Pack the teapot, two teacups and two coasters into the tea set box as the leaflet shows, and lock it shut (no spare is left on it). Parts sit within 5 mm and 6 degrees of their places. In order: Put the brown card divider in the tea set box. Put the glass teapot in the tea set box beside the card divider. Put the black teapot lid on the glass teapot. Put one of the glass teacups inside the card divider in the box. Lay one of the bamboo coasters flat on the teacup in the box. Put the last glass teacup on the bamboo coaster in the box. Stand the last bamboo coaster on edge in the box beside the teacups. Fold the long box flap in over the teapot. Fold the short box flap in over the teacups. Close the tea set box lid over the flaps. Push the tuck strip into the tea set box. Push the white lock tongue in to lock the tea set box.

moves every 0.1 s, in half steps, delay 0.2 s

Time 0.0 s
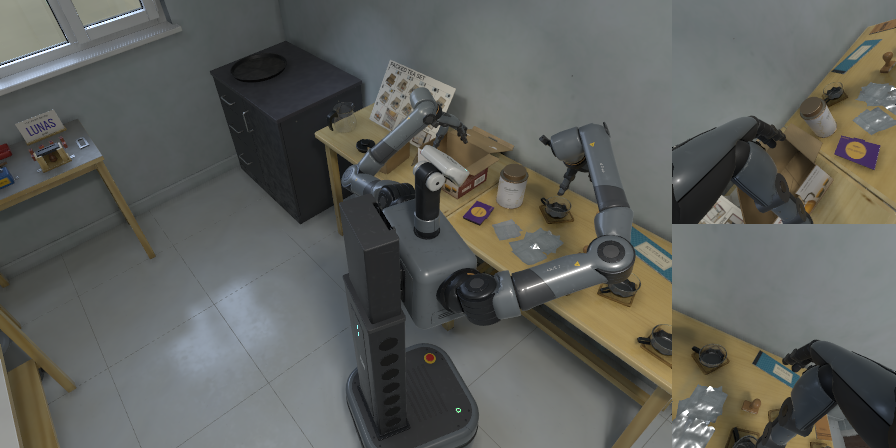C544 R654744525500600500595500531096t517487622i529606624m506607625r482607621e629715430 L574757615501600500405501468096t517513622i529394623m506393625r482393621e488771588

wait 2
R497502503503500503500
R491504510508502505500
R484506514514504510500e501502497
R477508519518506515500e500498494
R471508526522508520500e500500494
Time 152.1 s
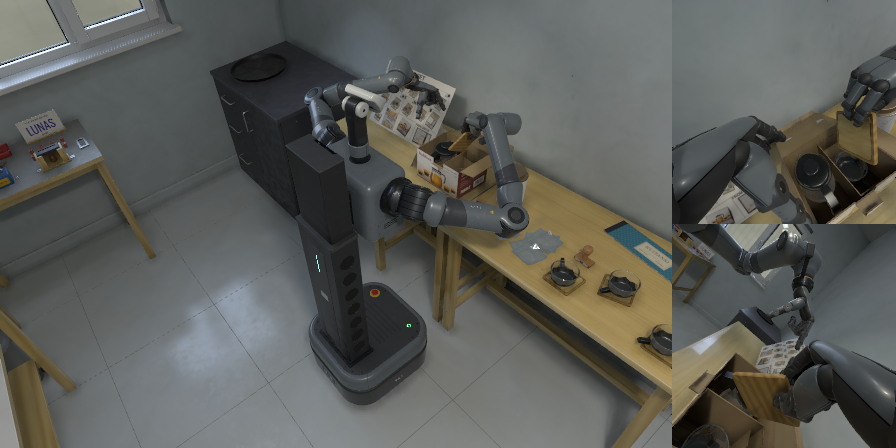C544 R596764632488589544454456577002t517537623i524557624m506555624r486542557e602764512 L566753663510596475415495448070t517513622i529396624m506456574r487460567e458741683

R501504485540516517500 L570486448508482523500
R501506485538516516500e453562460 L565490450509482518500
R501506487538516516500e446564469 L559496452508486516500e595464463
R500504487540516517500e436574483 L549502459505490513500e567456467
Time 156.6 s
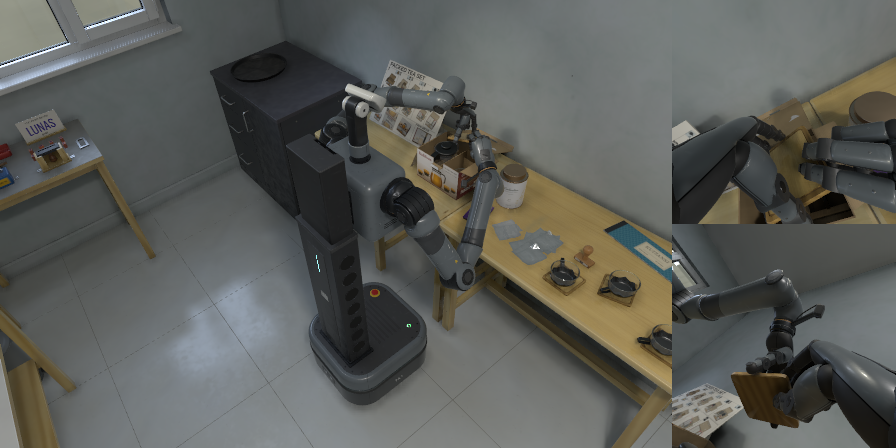C544 R597765625492524597498403524002t517537623i524556624m506554624r486542557e564807500 L593766636489596476434474430072t517513622i529393623m506456574r487460567e505738674

Lt500492502
Lt500495501i500503501
Lt500497501i499507503m500500499r500500498
Lt500495501i499511503m500500497r500500497
Lt500493502i499513504
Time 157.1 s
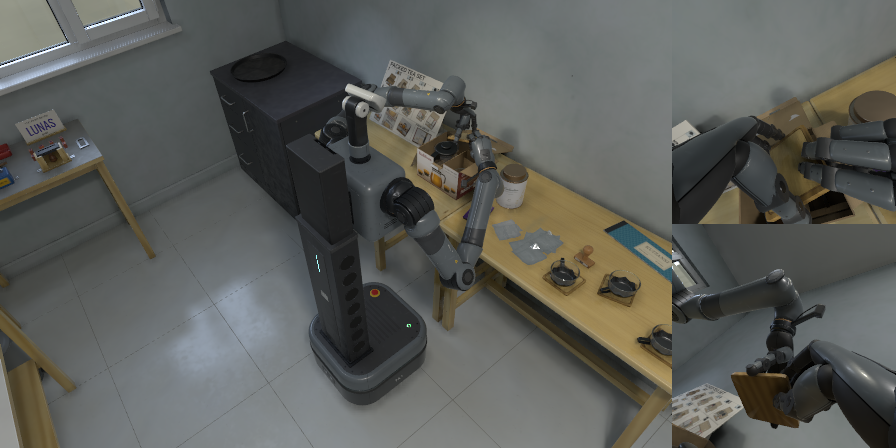C544 R597765625492524597498403524002t517537623i524556624m506554624r486542557e564807501 L593765636488596476434474430067t517508623i529393623m506456574r487460567e505738674

L499500498t500491502i499510503m500500497r500500497
Li500507502m500500497r500500497
Li500507502m500500497r500500497
Rt503520492m500487492 Lm500500497r500500497
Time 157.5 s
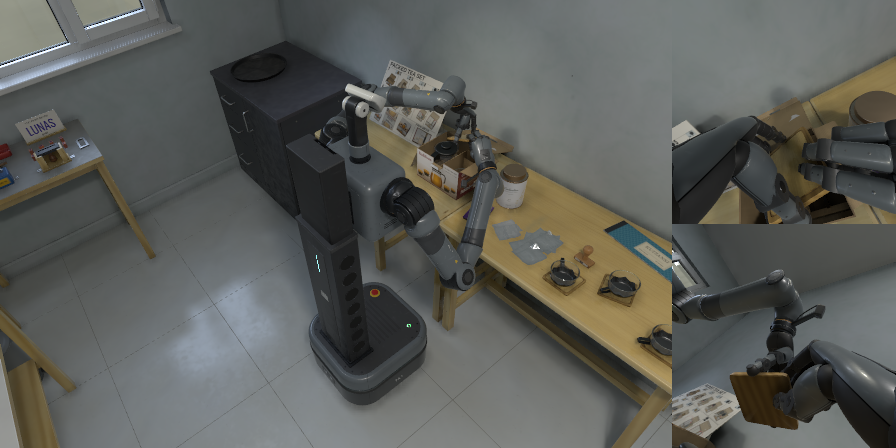C544 R597765625492524597498403524002t517537623i524557624m506554625r486542557e564807500 L593765636488596476434474429066t516509623i529397625m506456571r487460564e505738674

hold
Lt501492502m500500497r500500497
hold
hold
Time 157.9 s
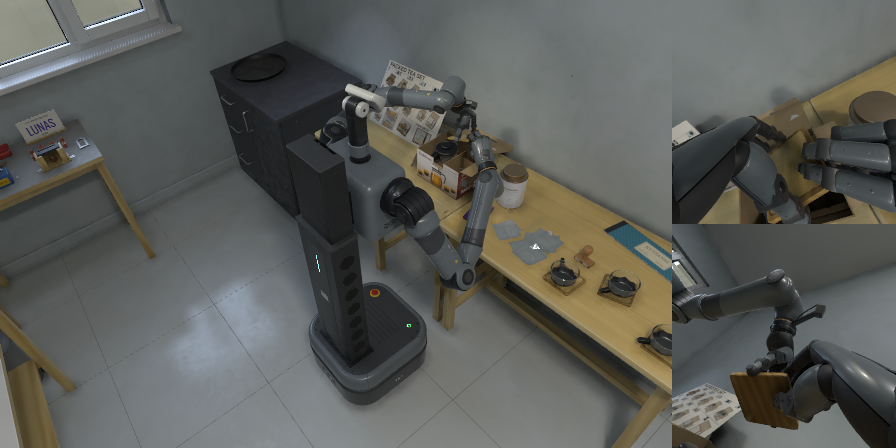C544 R597765625492524597498403524002t517537623i524557624m506554624r486542557e564807500 L593765636488596476434474429065t516508623i529396624m506456568r487460560e505738674

Lt501496501i500504501
Lt500499500i500499500m500500501r500500501
Lt500501500
Lt500501500i500498500
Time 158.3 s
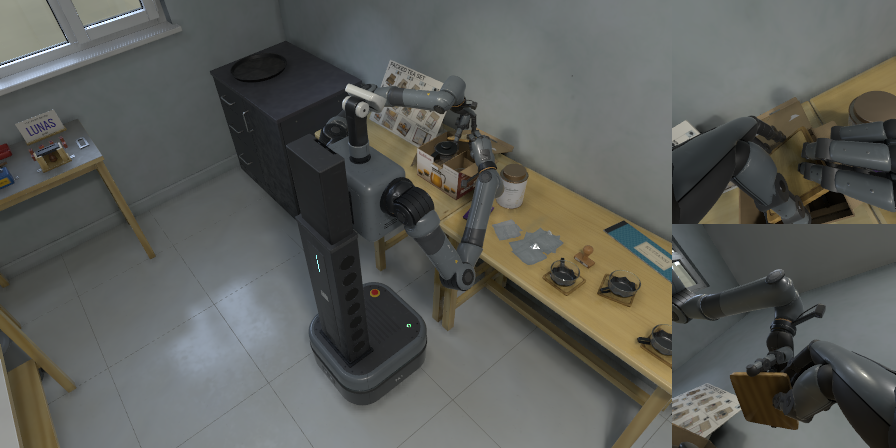C544 R597765625492524597498403524002t517537623i524556624m506554624r486542557e564807500 L593765636488596476434474430065t516508623i529396624m506456566r487460558e505738674

Lt500502500
Lt500502499
hold
hold
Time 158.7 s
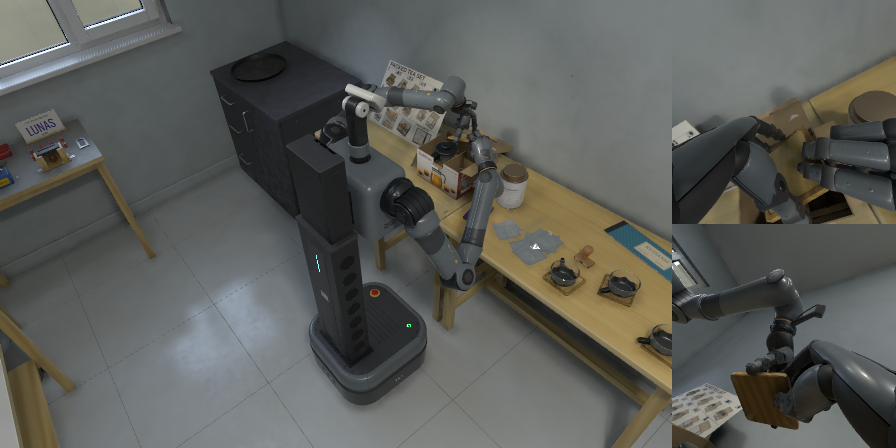C544 R597765625492524597498403524002t517537623i524557624m506554624r486542557e564807501 L593766636488596476434474430069t516510623i529394623m506456567r487460559e505738674

Lt500501500i500502501
hold
hold
hold
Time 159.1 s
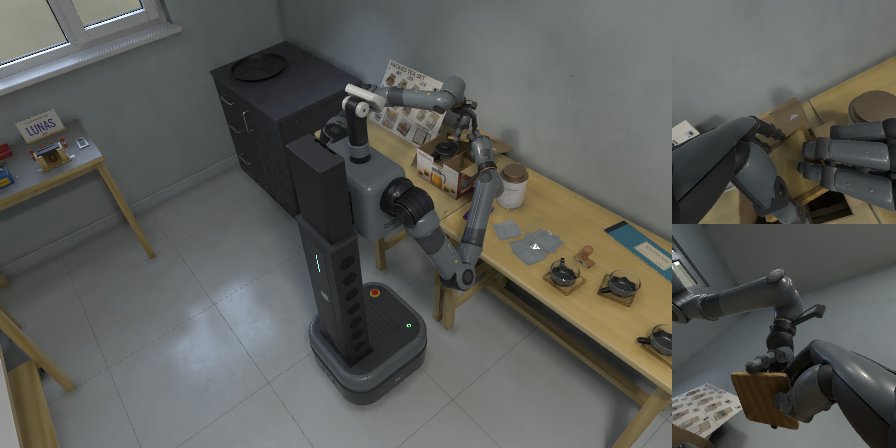C544 R597765625492524597498403524002t517537623i524557624m506554624r486542557e564807501 L593766636488596476434474430071t516512622i529393623m506456567r487460559e505738674

L500500500i500502500
L501500502
L503500501
L503502501
Li500501500
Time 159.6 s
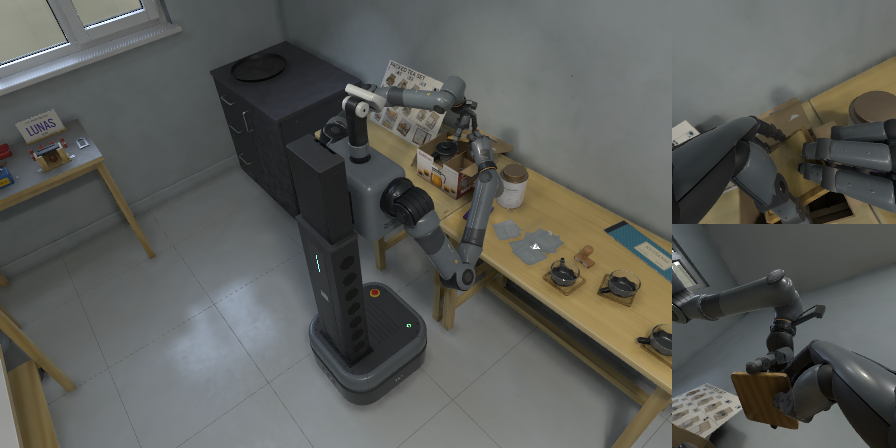C544 R597765625492524597498403524002t517537623i524557624m506554624r486542557e564807501 L593766636488596476434474430070t516512622i529395624m506456567r487460559e505738674

L501500502i499503501
Li499505501
Li499506502
Rt502520493 Li499507502
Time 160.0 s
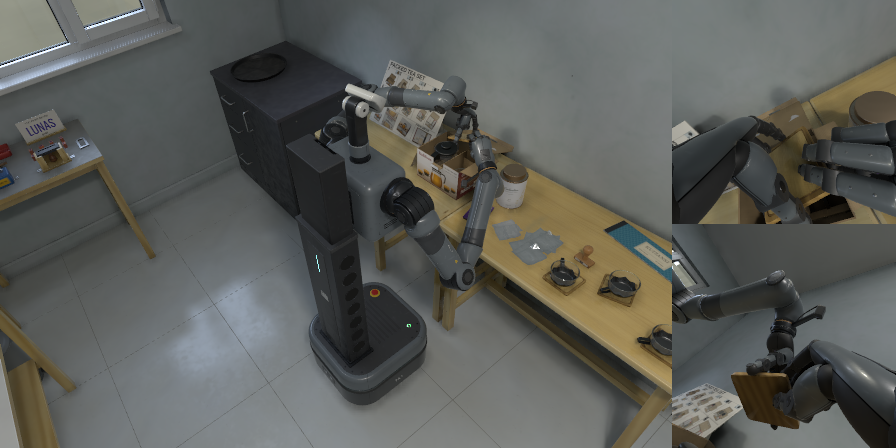C544 R597765625492524597498403524002t517537623i524556624m506554624r486542557e564807501 L593766636488596476434474430070t516512622i529396623m506456567r487460559e505738674

Li499508502
Lt501498501i499509502
Li499510502
Li499511502
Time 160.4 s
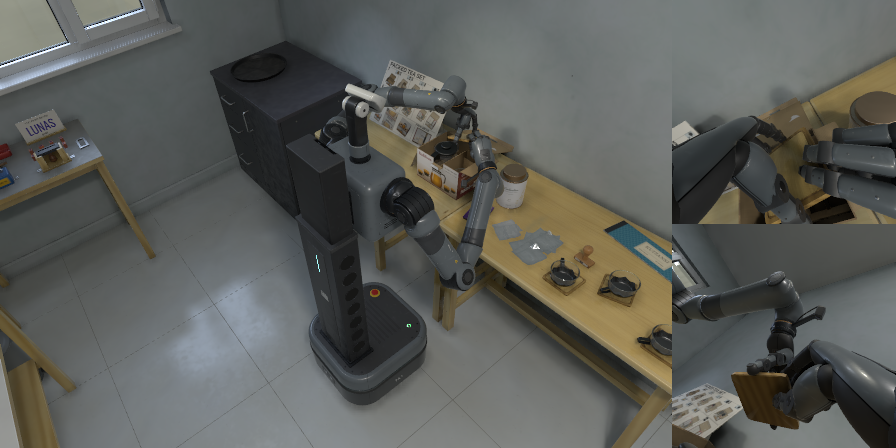C544 R597765625492524597498403524002t517537623i524556624m506554624r486542557e564807501 L593766636488596476434474430070t516513622i529398624m506456567r487460559e505738674

L499500498498500501500t500496501
L499500498496500501500i499510502
L499500498497502503500t500495502
L500500500497502503500
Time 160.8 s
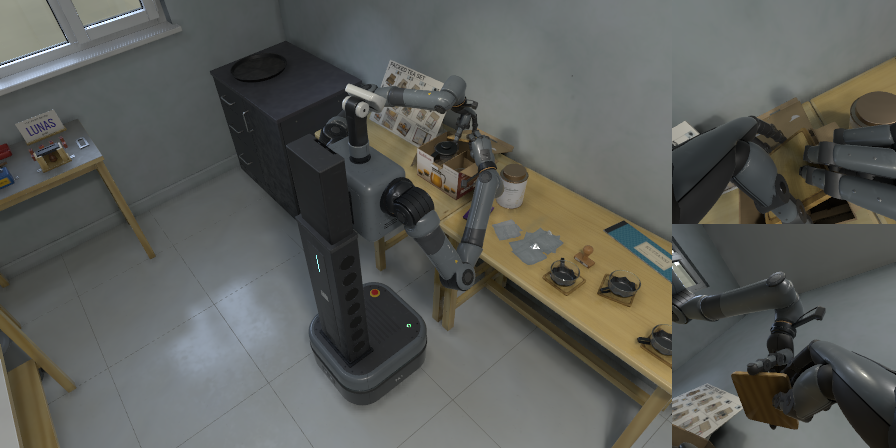C544 R597765625492524597498403524002t517537623i524557624m506554624r486542557e564807500 L593766636488596475434474429069t517514621i528401625m506456567r487460559e505738674

L499500498497502503500t500495502
L499500498496500501500t500494502
L497498497
L496498495t500493502
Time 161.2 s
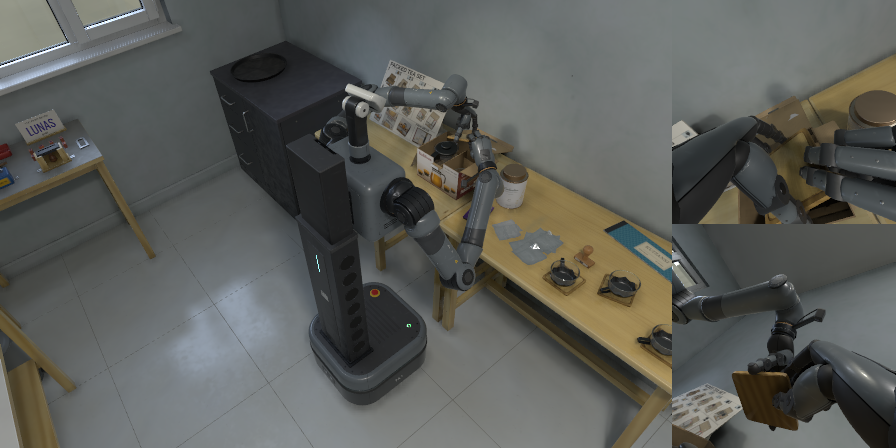C544 R597765625492524597498403524002t517537623i524557625m506554624r486542557e564807500 L593766637486595474434471430069t517514621i528401625m506456567r487460559e506739674

L496498495
L496498495
Lt500494502
hold
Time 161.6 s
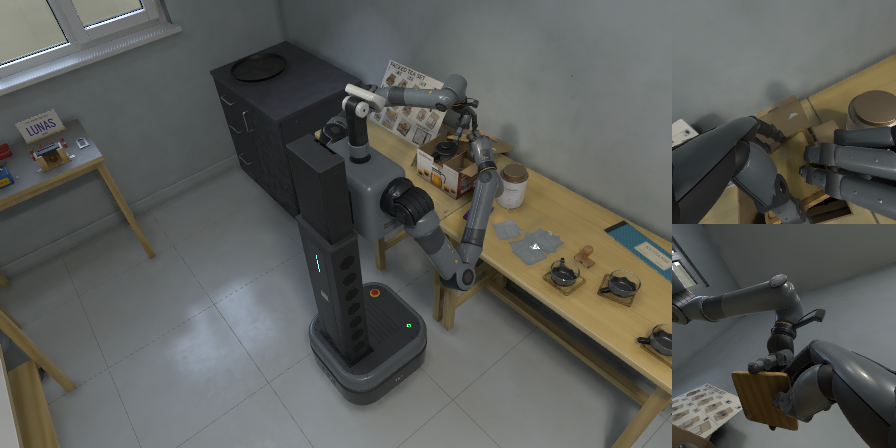C544 R597765625492524597498403524002t517537623i524557625m506554624r486542557e564807500 L593766636486595472435470430068t516512622i529400625m506456567r487460559e505739674

Rt500519493 Lt500491502i499511503m500501508r500500507
Lt500489503i499510503m500501507
Lt500487503i499513502m500500503r500499503
Lt501487503i499516503m500500497r500500497
Li499515503r500500497
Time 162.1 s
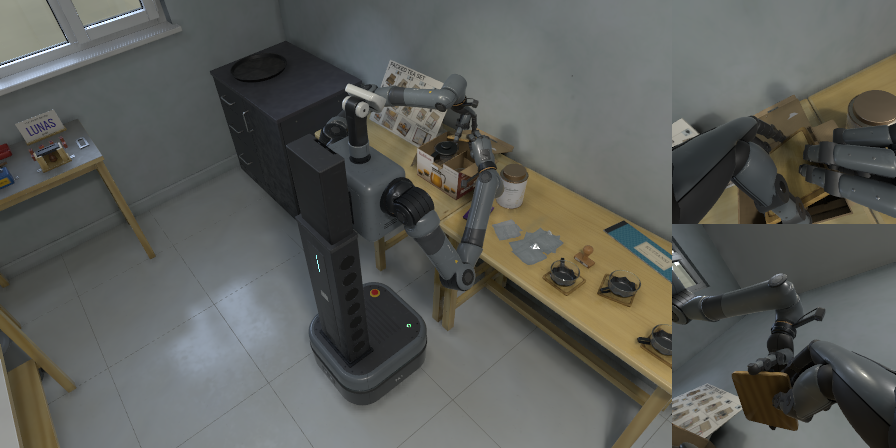C544 R597765625492524597498403524002t517537623i524557625m506554624r486542557e564807500 L593765636486595472435470430066t516509623i529397625m506457572r487460564e505739674

Lm500500497r500500497
Li499516503m500500497r500500497
hold
Lt501489502m500500497r500499497
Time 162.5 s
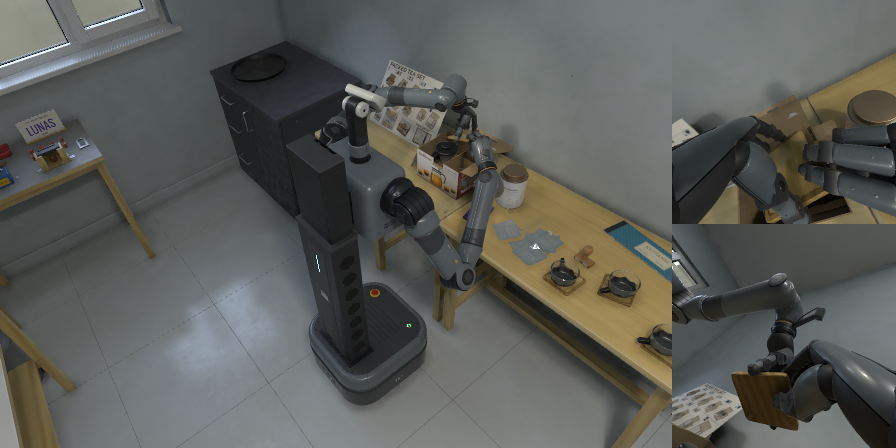C544 R597765625492524597498403524002t517537623i524557625m506554624r486542557e564807500 L593765636486595472435470430065t516508623i529396624m506457570r487460562e505739674

hold
Lm500500497r500499498
hold
L499500498m500499498r500499499
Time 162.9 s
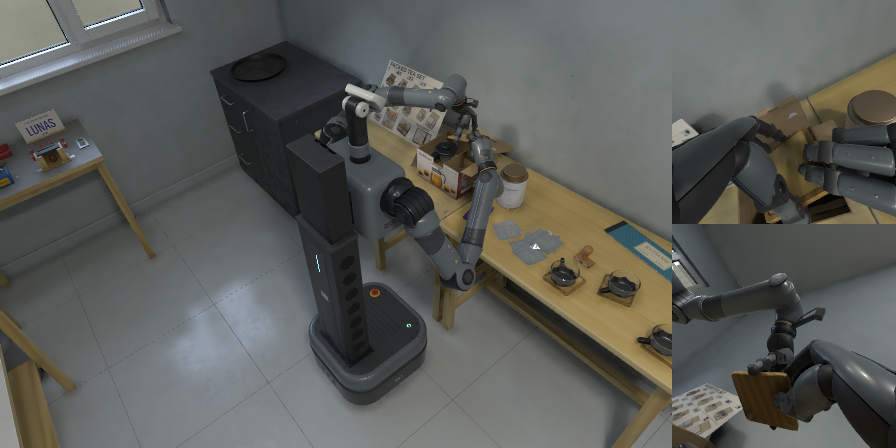C544 R597765625492524597498403524002t517537623i524557625m506554624r486542557e564807500 L593765636486595472435470430065t516508623i529397624m506456566r487459558e505739674

hold
hold
L500498500t501488503i498518503
Lt501487503i498519503
L500496500
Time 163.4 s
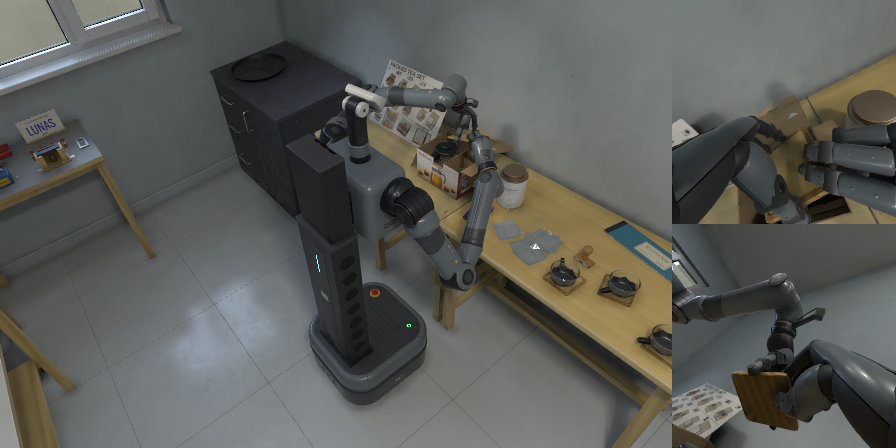C544 R597765625492524597498403524002t517537623i524557625m506554624r486542557e564807500 L593765636486595472435470430065t516508623i529397624m506456564r486458557e505739674

L501496502t502485503
L501496502
L501496502
hold
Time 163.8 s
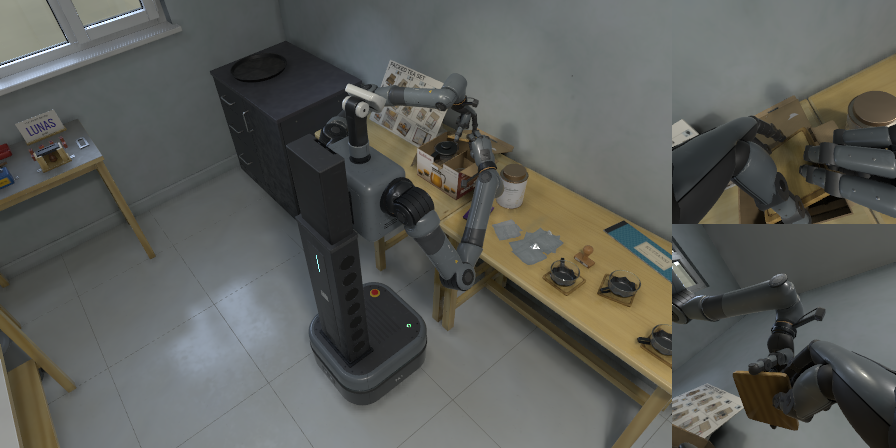C544 R597765625492524597498403524002t517537623i524557625m506554624r486542557e564807500 L593765636486595472435470430066t516509623i529398624m506456564r486458557e505738674

hold
L500498500
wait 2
Rt500510497i500493498m500494497
Rt500501500i500499500m500499500 L499500498
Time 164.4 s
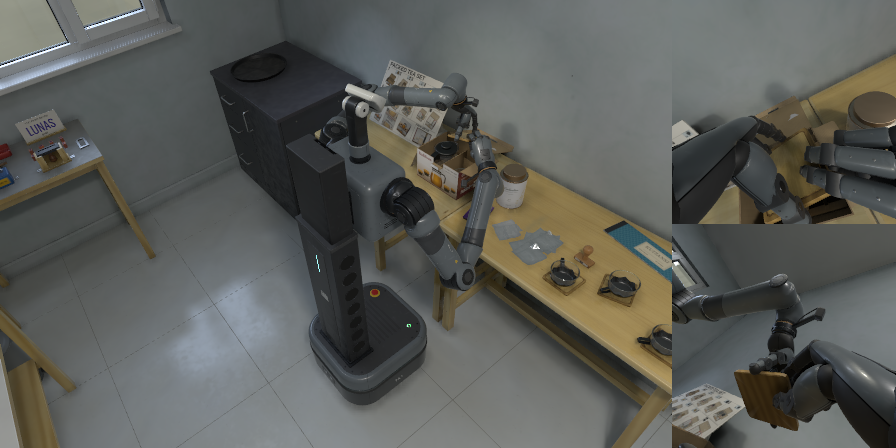C544 R597765625492524597498403524002t517537623i524557625m506554624r486542557e564807501 L593765636486595473434470431066t516509623i529398624m506456564r486458557e506738674

Rt500499500i500501500m500501500 L499502498
Rt500499500i500501500m500502500
Rt500498499i500502499m500502499 L499502498
R499498498t500498500i500503500m500503500
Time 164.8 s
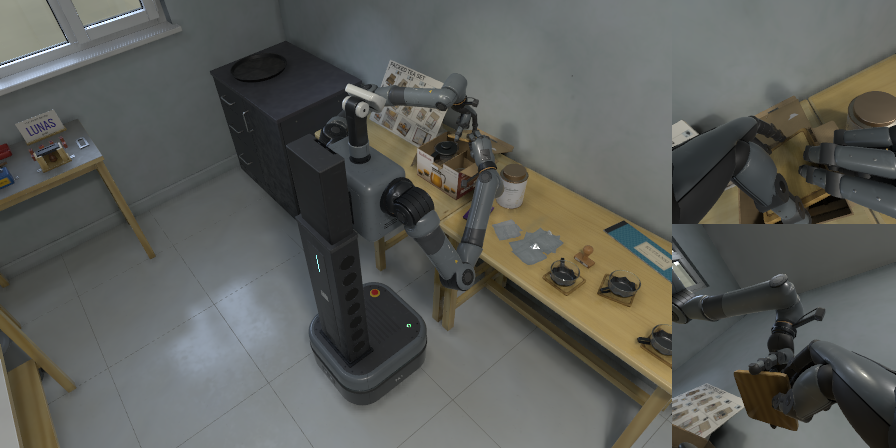C544 R597765625492524597498403524005t517535624i525558625m506555625r486542557e564807501 L593765636486595472434470431066t516509623i529398624m506456564r486458557e506738674

R501494480t500491500i501509500m500510500r500499504
R502490461t500489500i501510500m500513500r500499505
R503488450t500491500r500499505
R504488447498500501500t500496500r500499505
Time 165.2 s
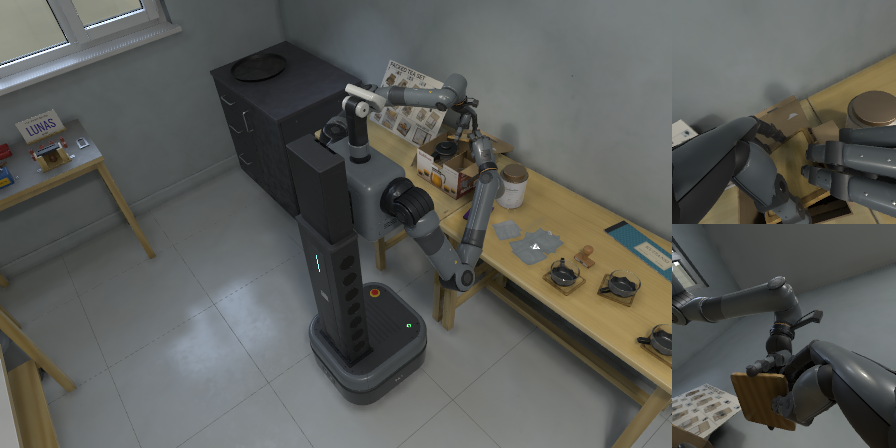C544 R598765624492524597498403524013t517532624i525562625m506559624r487542557e563807500 L593765636486595472434470431066t516509623i529398624m506456564r486458557e506739674

R508488452489500500500m500502501r500499505e512472446
R515488465476500498500e544442435
R522490479463498497500e576404429
R526492490452498497500r500500501e595370433 L500502500502502499500
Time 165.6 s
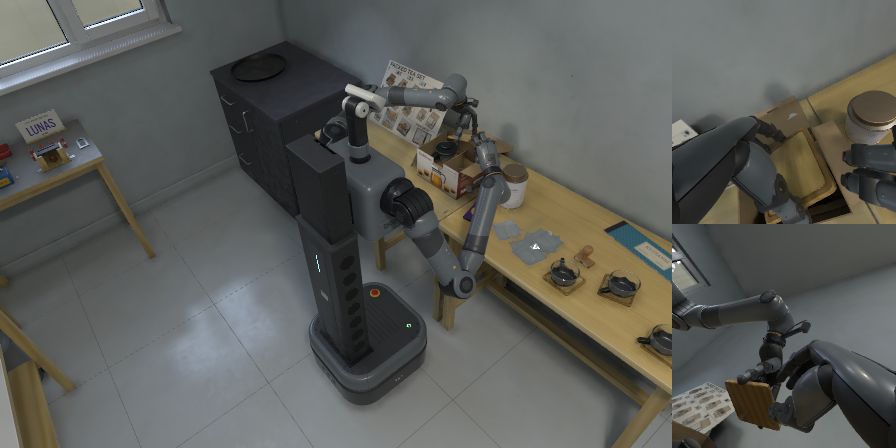C544 R599762613493527596498404527030t517524624i526570625m506570624r487540564e562805491 L593765636486595472434470431066t516509623i529398624m506456564r486458557e506739674

R528494496447500496500 L498512501508502499500
R529494498447500494500 L496520500513504495500
R529494498447500494500 L495524498515504494500
R531494497447502496500 L495524498515504494500t502485503i498519503
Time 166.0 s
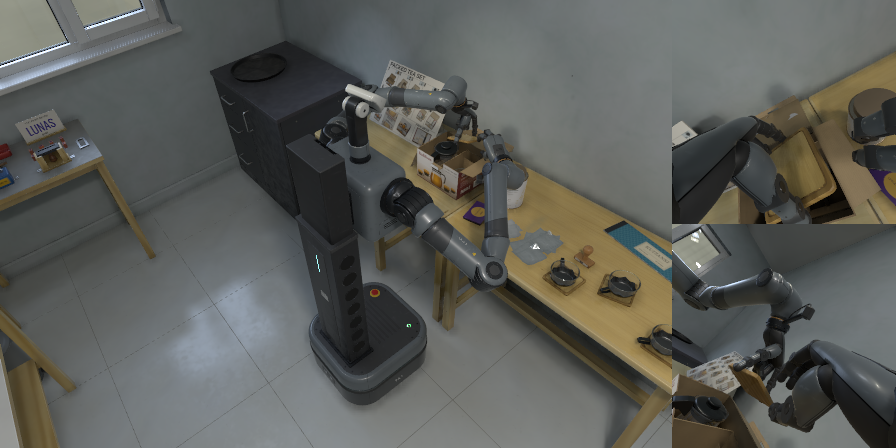C544 R604762609493557582495418557030t517524624i526570625m506570625r487540566e580780478 L593766636486596475434472430066t516509623i529398624m506456564r486458557e506739674

R531494497445502497500 L497524497517506494500
R531496497445502495500 L497526497517506494500
R532496499447500494500 L497526497515504494500e497500503
R530496500447500496500 L497526497515504494500e499500503
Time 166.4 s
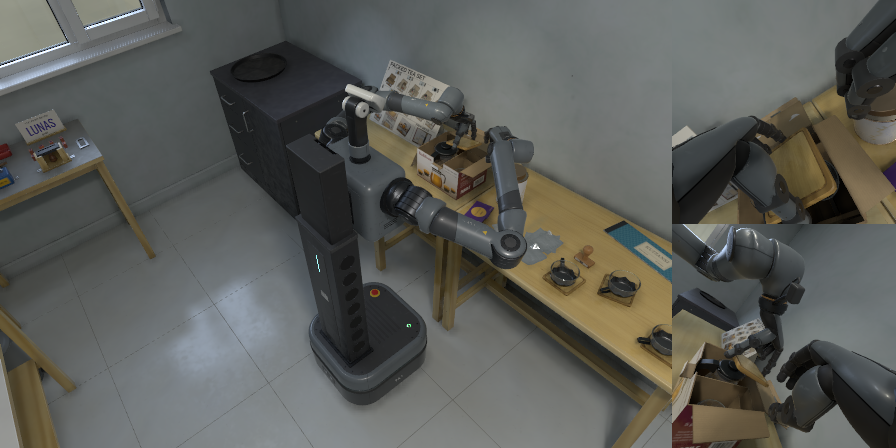C544 R612761607496587548493451587030t517524624i526570625m506570625r487540566e591757480 L592772636490599489430485430066t516510623i529399624m506456564r486458557e505740674

R525496499451500495500 L497526497517504494500e501504502
R523498500456500495500 L494528496517506494500
R517496500467500497500 L495526498517504494500
R508498499480500497500 L497522497515504494500
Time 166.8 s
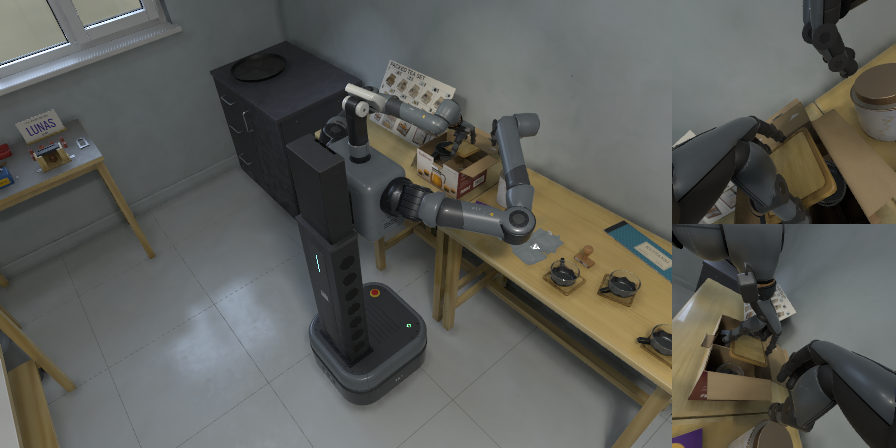C544 R618761606499599517492483598030t517524624i526570625m506570625r487540566e600748493 L592778636494600500428495431066t516510623i529399625m506456564r486458557e504741675

R504500499 L497514497
hold
hold
hold
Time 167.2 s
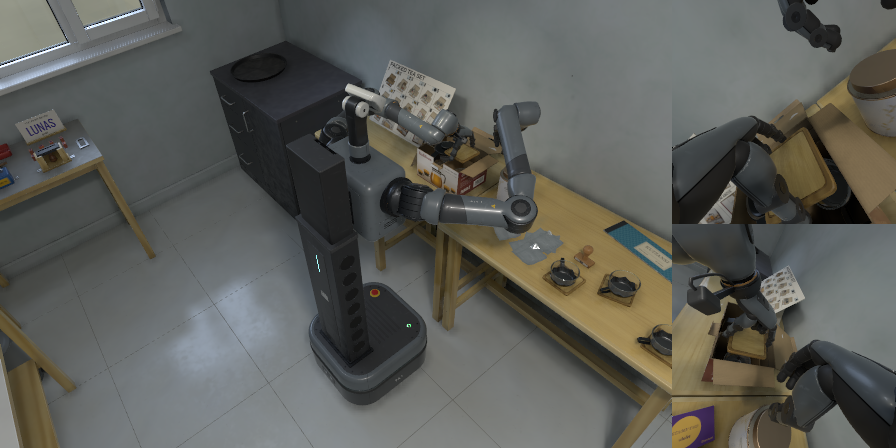C544 R620761605500600500492501600030t517524624i526570625m506570625r487540566e603745501 L591782636498599510426505433066t516510623i529399625m506456564r486458557e504742674

Rt500499500i500502500m500499499
Rt500491501i501510502m500491494
Rt499479501i502523502m500478478
Rt500471500i503529500m500478464
Rt500473498i502525497m500484460
Rt500482497m500494473
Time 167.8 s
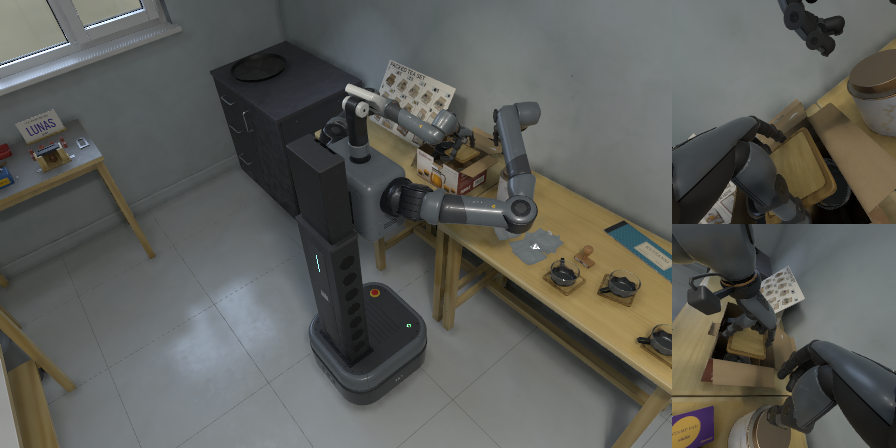C544 R620761605501600500492500600038t517515625i527581627m506559617r487540566e603745501 L591782636497600510426505433066t516510623i529399625m506456564r486458557e504743675

Rm500498489
Rt500496499m500500495
hold
L499498503
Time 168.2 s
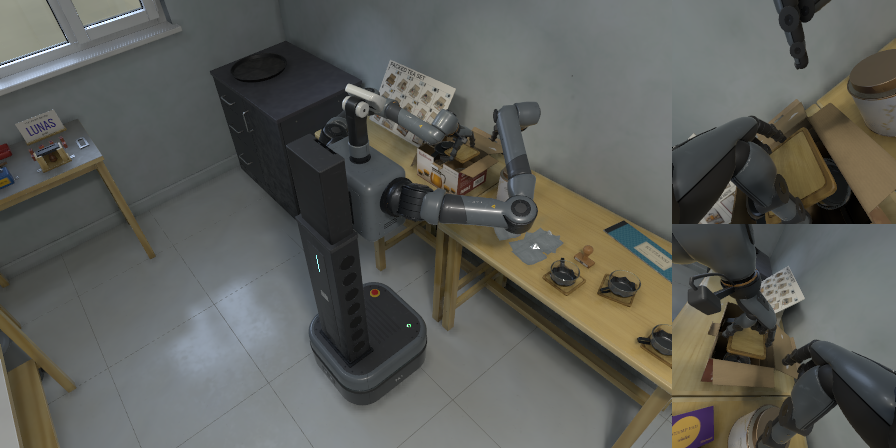C544 R620761605501600500492500600070t516488622i529605624m506544577r487540566e603745501 L591782636497600510426505433066t516510623i529399625m506456564r486458557e504742675

L494494507
L487490516
L480484527
R494504507500502500500 L473478538
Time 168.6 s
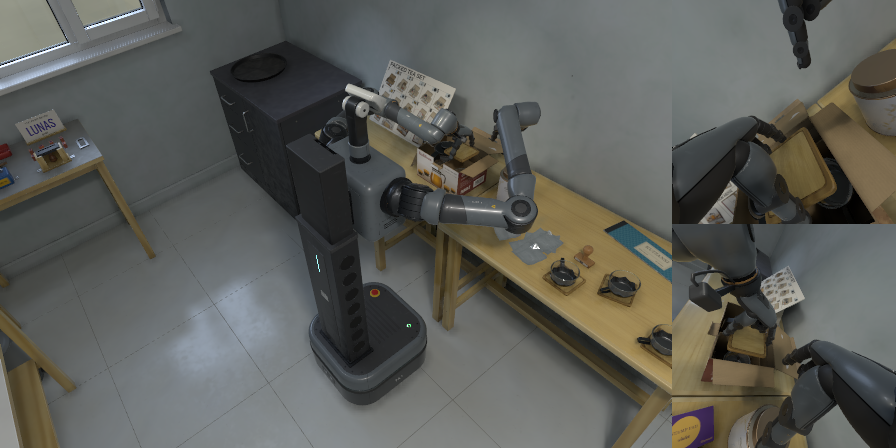C544 R621761605501600500492500600072t517487622i529606624m506544575r487540567e603745501 L591782636497600510426505433066t516510623i529399625m506456564r486458557e504742675

R487512516500506500500 L468478546502498499500
R471526532499514498500 L463484554500496500500e442482522
R455544551501524497500 L461490561500494500500
R441556567501532497500 L459496568500492500500
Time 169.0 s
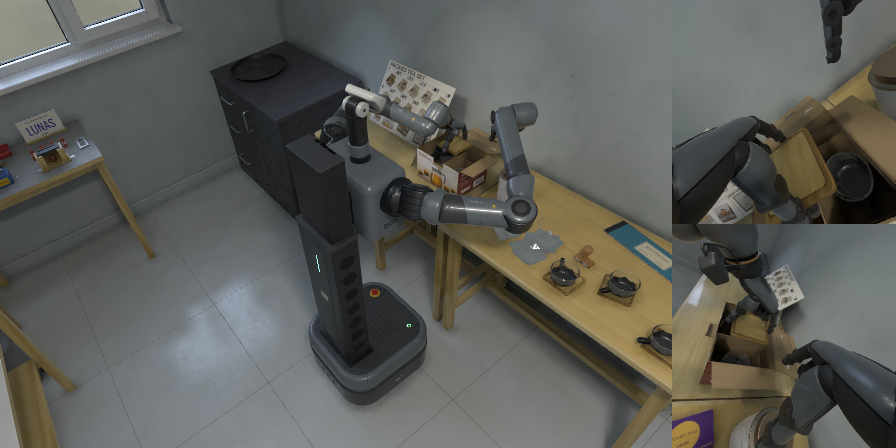C544 R619762607500600500494500600072t517487622i529606624m506544575r487540566e603745502 L585778644498599510426505433066t516510623i529399625m506456564r486458557e496741679

R433562574500536496500 L459502573500490500500
R432564576500536496500 L458504575500488500500
R437560570500532496500 L457504574501488502500
R449548557500526496500 L457504574501490502500
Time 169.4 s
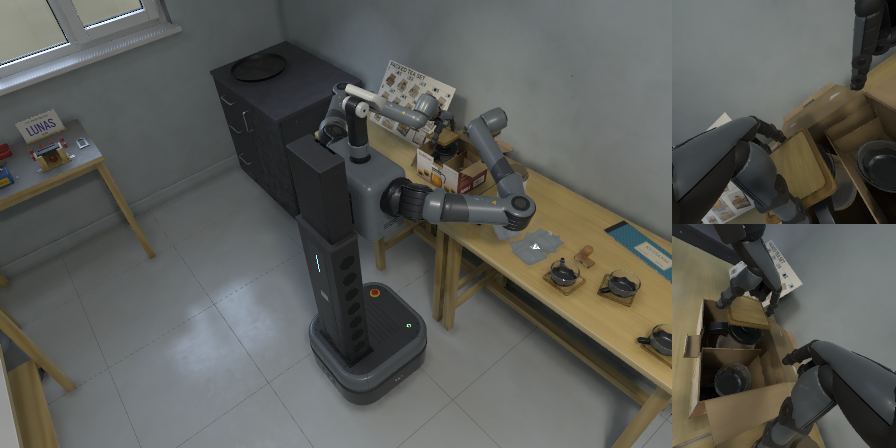C544 R606775622503600499519500598072t517487622i529606624m506544575r487540566e605750510 L575777660498599510431506428066t516510623i529399625m506456564r486458557e481738682

R465532538501520497500 L457504574500490500500e434482499
R480518520502512499500 L458504571500488500500
R492508507 L462502565500490500500
L470502552500492500500
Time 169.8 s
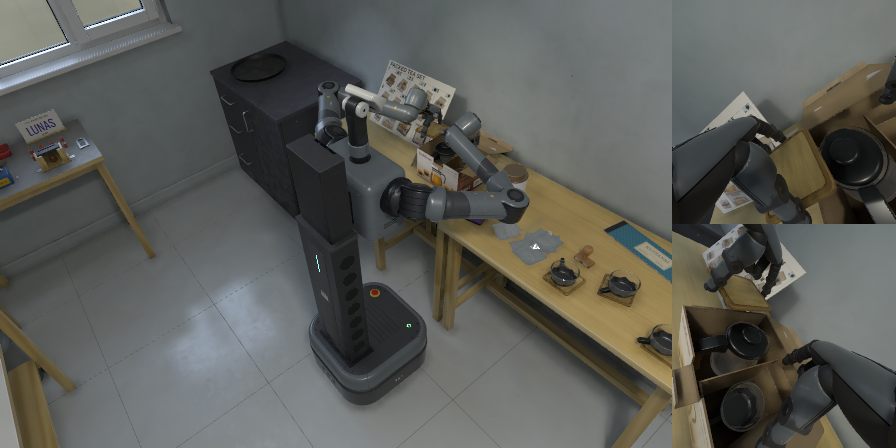C544 R596785633505600498536500593072t517487622i529606624m506544575r487540567e605756523 L566778677496599510437505423066t516510623i529399625m506456564r486458557e467736683

L479500536
L490500519500496500500
L496500508
hold
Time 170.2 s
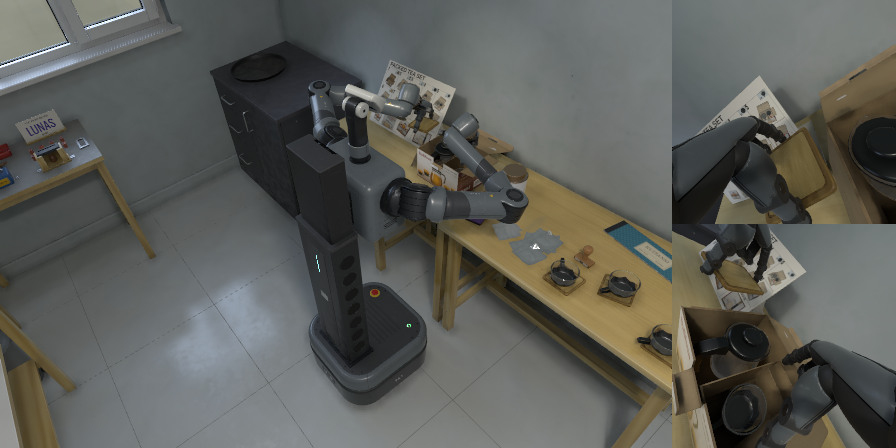C544 R596785633505600499537499593072t517487622i529606624m506544575r487540567e604757525 L560779687496599509441505420066t516510623i529399625m506456564r486458557e457734682

hold
hold
R505490492 L505498490500502500500
R513482478500502500500 L510498481500504500500
R528472455500504500500 L520498463502506499500
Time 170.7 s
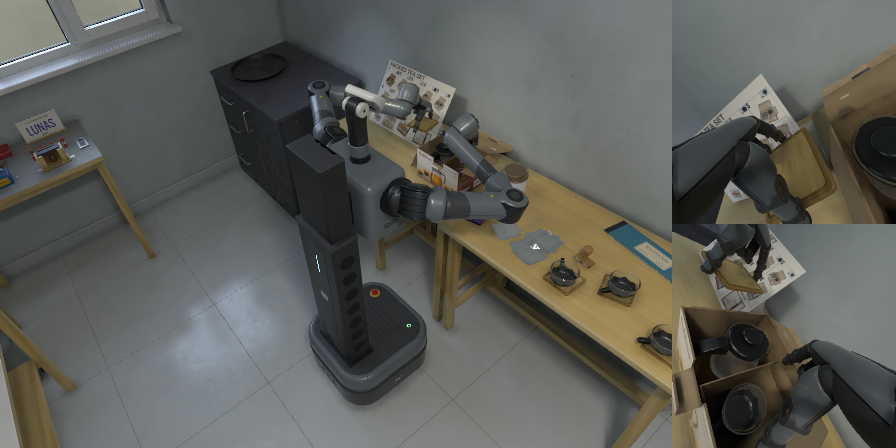C544 R596785633505600499537499593072t517487622i529606624m506544575r487540567e604757524 L560779687496599509441505419066t516510623i529399625m506456564r486458557e457734682

R543468433500506500500 L529496446502508499500
R554472416500508500500e494470415 L536494436502510499500
R561478405498508501500 L540494430500512500500
R562482402498508501500 L539496428500512500500e558510502
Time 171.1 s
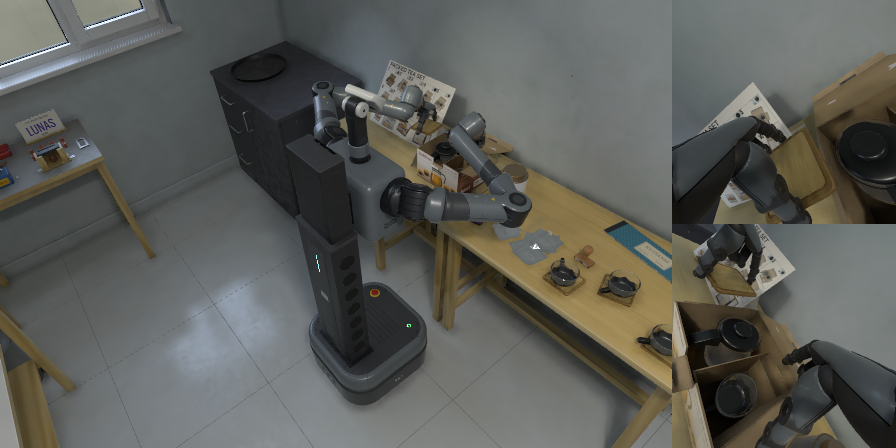C544 R602780625505600499540499592072t517487622i529606624m506544575r487540567e605754515 L564778680496599510438506422066t516510623i529399625m506456564r486458557e462736683

R562490402500508500500 L539496428500510500500e561506499
R563494400500510500500 L541496427501510497500e563508496
R561498400498510501500 L540496430501510497500e563510492
R564498402498508501500 L537498433500510500500e560508490
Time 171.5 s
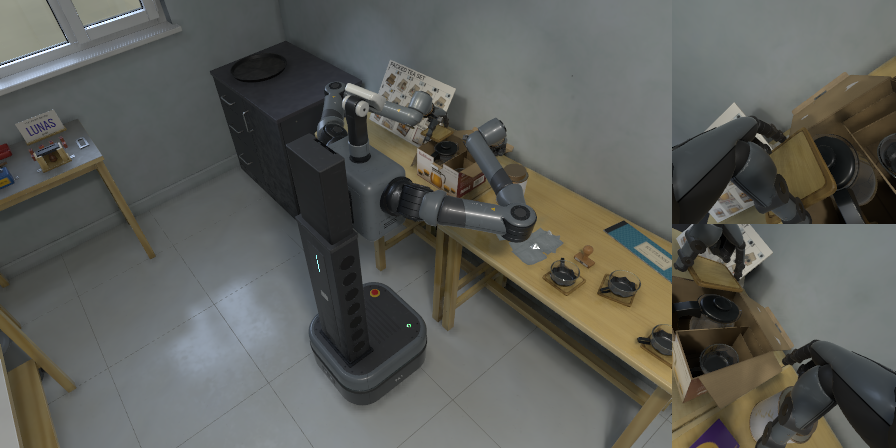C544 R615776604505600499545499589072t517487622i529606624m506544575r487540567e600747494 L573777665497599511432506427066t516510623i529399625m506456564r486458557e475738683

R564502404500508500500 L535504438500510500500e557506487
R564506402500508500500 L533508445
R562508402498508501500 L531512450499504498500
R562510402498510501500 L528518455
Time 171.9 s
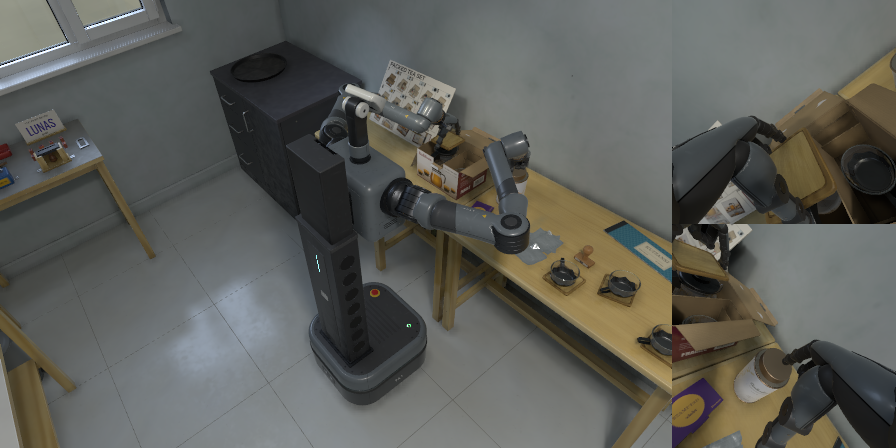C544 R629776582505600498551499586072t517487622i529606624m506544575r487540567e589736476 L581777650499599511427507432066t516510623i529399625m506456564r486458557e488739681

R564510402500510500500 L527520462
R562514402500508500500 L525522465500502500500
R562516402500508500500 L524522468
R563518404500510500500 L513514478
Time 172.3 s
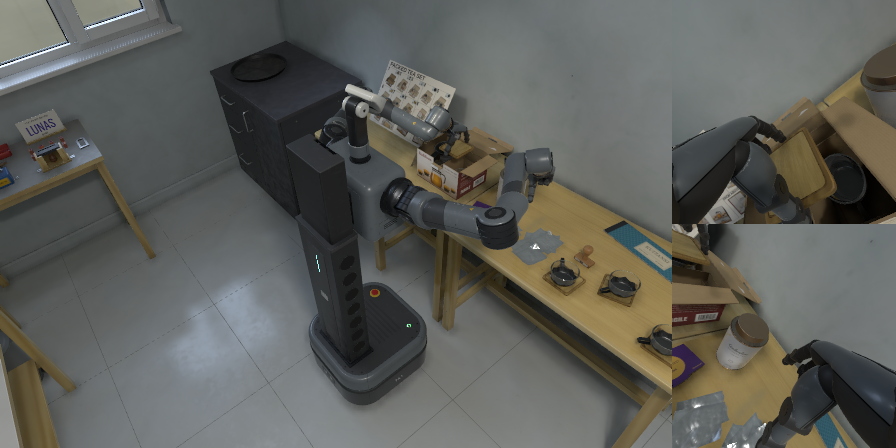C544 R643778561504600498557499582072t517487622i529606624m506544575r487540567e577721468 L587781640499599511425507434066t516510623i529399625m506456564r486458557e499742677

R562520402498510501500 L504504492
R560522403498508501500
R560524403500508500500
R563526404500508500500 L500500500
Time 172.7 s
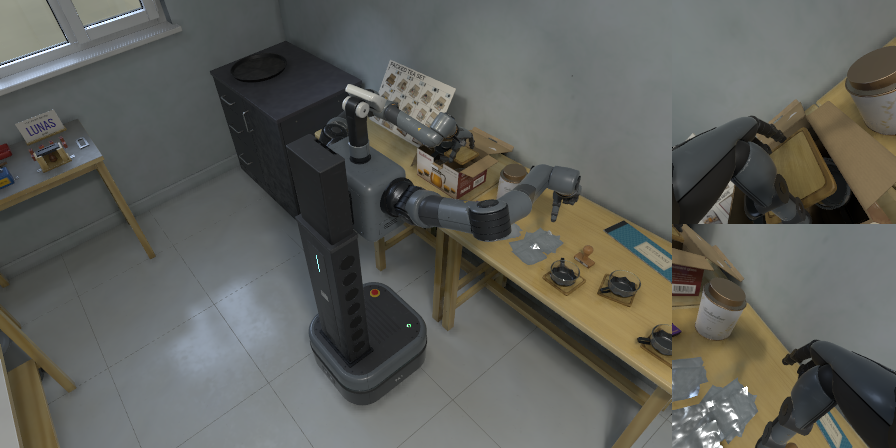C544 R655781542504600498561499579072t517487622i529606624m506544575r487540567e572714468 L591784636499599511425507434066t516510623i529399625m506456564r486458557e504744675

R563530404497508499500
R561532407497510499500
R560536408500510500500
R560538408500508500500
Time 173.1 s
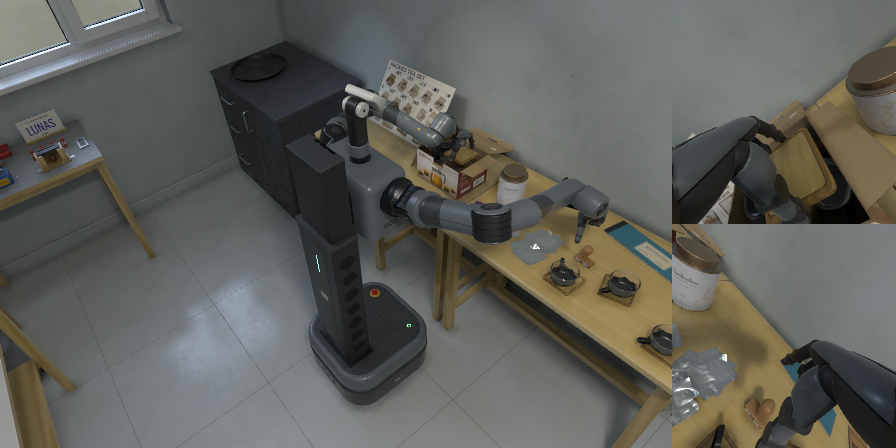C544 R670787519504600497566499575072t517487622i529606624m506544575r487540567e574718467 L591784636500599511425507434066t516510623i529399625m506456564r486458557e503744675

R558540408500508500500
R554540416499508498500
R549536424497508499500
R536526446497506499500e528538519
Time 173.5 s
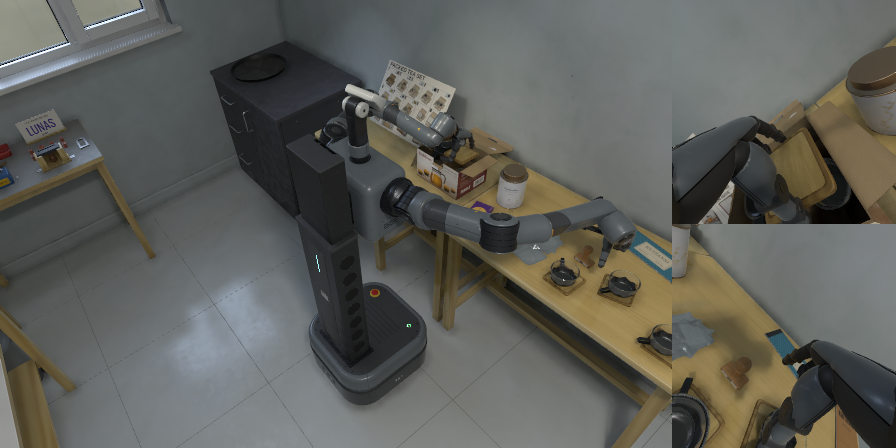C544 R683795499503600497571499570072t517487622i529606624m506544575r487540567e580729468 L591784636500599511425507434066t516510623i529399625m506456564r486458557e503744675

R520516469
R510506486
hold
hold
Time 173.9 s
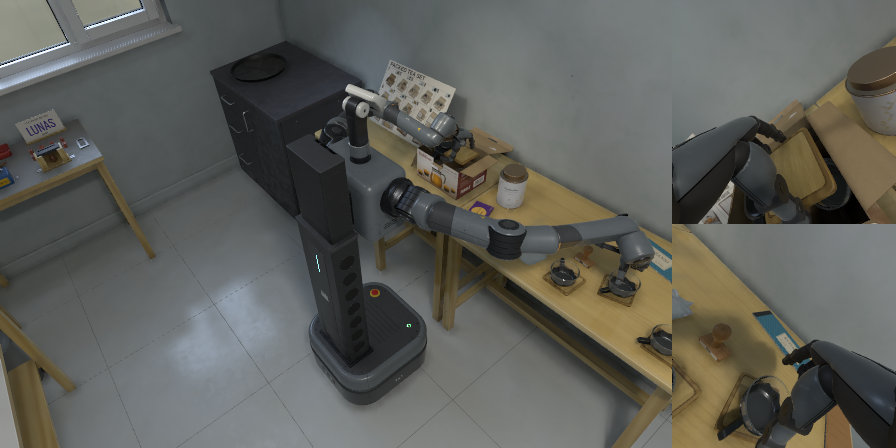C544 R691802486504600497574500567072t517487622i529606624m506544575r487540567e586738472 L591784636500599511425507434066t516510623i529399625m506456564r486458557e503744675

R500498500500502500500
hold
L500502500502498499500
L500506500
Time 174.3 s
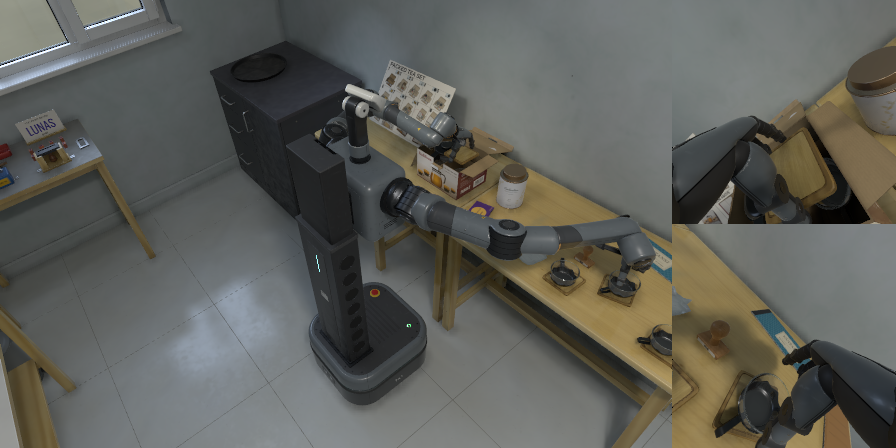C544 R691802486504600496574500567072t517487622i529606624m506544575r487540567e586738472 L591784636500599511425507434066t516510623i529399625m506456564r486458557e503744675

L500514500501498497500
L498524501
L498528501e498506501
L501526497
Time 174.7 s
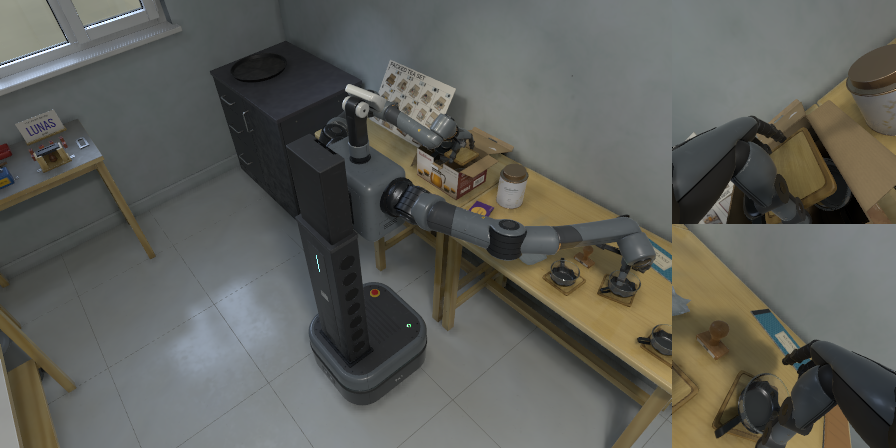C544 R691802486504600496574500567072t517487622i529606624m506544575r487540567e586738472 L591786636500599512426508433066t516510623i529399625m506456564r486458557e504745675

L503524497
L503522497
L501522497
L499526498
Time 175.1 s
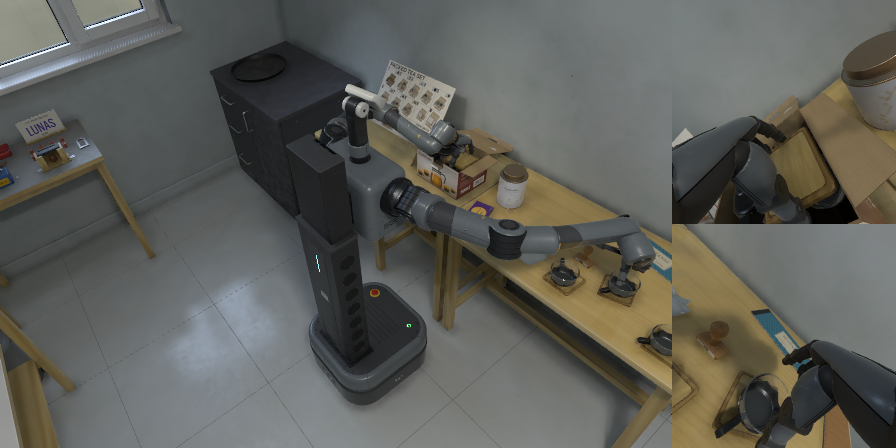C544 R691802486504600496574500567072t517487622i529606624m506544575r487540567e586738472 L591791635501599512426509433066t516510623i529399625m506456564r486458557e504747674

L499528498
L500530500
L500532500
L500538500
